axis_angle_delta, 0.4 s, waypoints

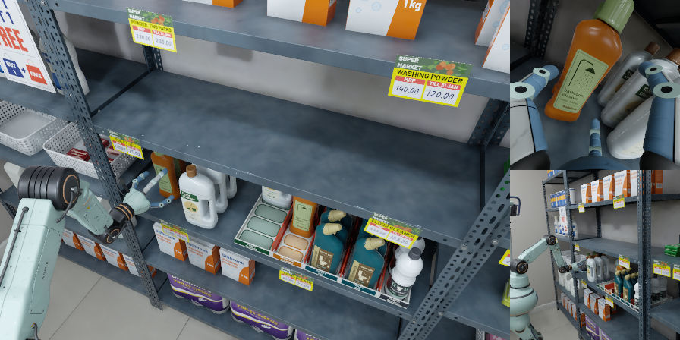R 664 142 135, 99 -14 1, -14 -99 0, 131, tips 0 -67 147, 66 38 147, -66 39 147. Base. Camera -35 -556 1071, 66 30 -69, 42 -91 0

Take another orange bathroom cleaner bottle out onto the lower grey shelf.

position: -6.3 -9.6 0.2; rotation: -0.03 -0.33 -0.94 0.3; gripper: 13.1; thumb: 0.0 0.0 0.0; index: 0.0 0.0 0.0; middle: 0.0 0.0 0.0
base: 0.0 0.0 0.0
